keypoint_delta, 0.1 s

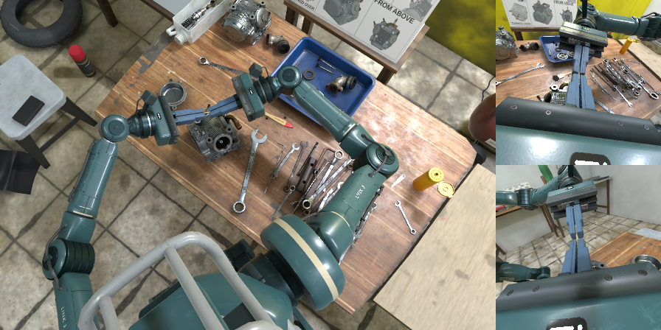R -74 889 438, -92 14 -36, -37 -1 93, 1. L -110 878 424, 87 35 34, 36 1 -93, 1. Base. Camera 1098, 1 95 31, 100 -2 0

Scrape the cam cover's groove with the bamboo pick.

R500500500498500505501500497 L500500500499500503502500495 B505508468
